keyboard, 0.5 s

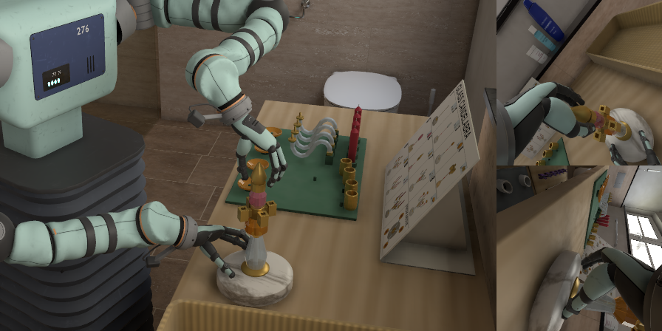R 1 782 1038, 74 59 -32, 45 -8 89, 79, tips 3 -6 103, 13 87 104, 3 85 105. L 32 579 1020, -2 100 -1, -95 -1 30, 36, tips 13 -15 105, 20 -64 105, 5 -64 106. Base. Camera 818, 1 48 88, 100 -2 0

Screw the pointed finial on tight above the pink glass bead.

R> s1 x1 L> r1 q19 x17 thumb 0 -6 0 index 0 8 0 middle 0 7 0
